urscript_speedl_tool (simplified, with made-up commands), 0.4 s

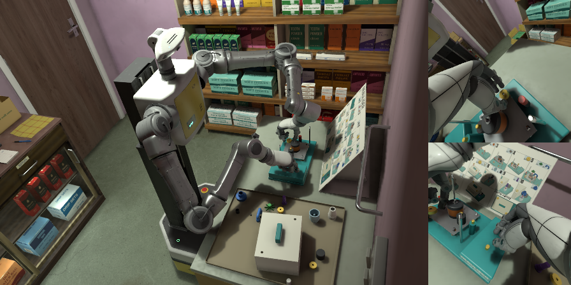R 117 1105 1059, 14 96 26, 98 -9 -19, 9, tips 16 38 134, 26 63 135, 7 63 136, -11 44 71. L 158 1114 1249, -1 100 0, 81 0 -59, 28, tips 15 -29 133, 26 -74 135, 6 -71 134, -11 -43 68. Base. Camera 1168, -12 65 75, 98 18 0

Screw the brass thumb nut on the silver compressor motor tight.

right: speedl(in_tool([-0.019, 0.008, -0.068, 0.03, -0.07, -0.07]), a=5)
right: rq_move(140)
right: set_thumb([-0.004, -0.026, 0.000])
right: set_index([0.000, 0.027, -0.001])
right: set_middle([-0.003, 0.039, -0.009])
right: set_ring([0.000, 0.000, 0.000])
left: speedl(in_tool([0.012, 0.001, -0.058, 0.01, 0.03, -0.31]), a=5)
left: rq_move(179)
left: set_thumb([0.000, 0.000, 0.000])
left: set_index([0.000, 0.000, 0.003])
left: set_middle([0.003, -0.002, 0.000])
left: set_ring([0.000, 0.000, 0.003])
set_base([0.000, 0.000, 0.000])
